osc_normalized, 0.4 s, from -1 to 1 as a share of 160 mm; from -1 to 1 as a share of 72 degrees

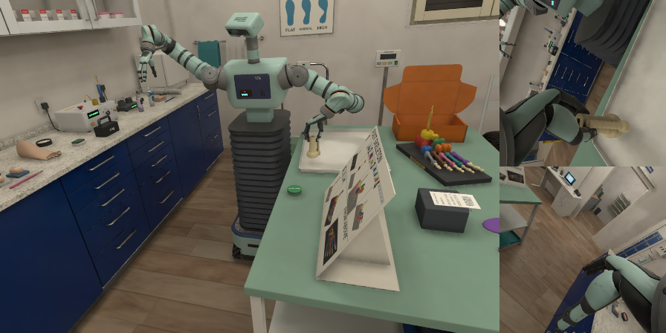R 392 -401 396, 0 0 -100, 100 0 0, 81, tips 13 -10 103, 18 89 104, 3 90 105. L 404 337 118, 26 -4 -97, 17 98 1, 20, tips 13 -23 104, 18 -56 105, 3 -56 105. Base. Camera 1639 436 600, -86 -27 -44, -27 96 -8

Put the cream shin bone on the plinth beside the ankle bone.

[-0.002, 0.002, 0.001, 0.000, 0.000, 0.000, -1.00, 0.000, 0.000, 0.000, 0.000, 0.000, 0.000, 0.000, 0.000, 0.000, -0.097, 0.278, 0.201, 0.000, -0.002, 0.221, 0.88, 0.000, -0.032, -0.019, 0.000, 0.025, -0.006, -0.002, 0.018, -0.006, 0.000, 0.000, 0.000]
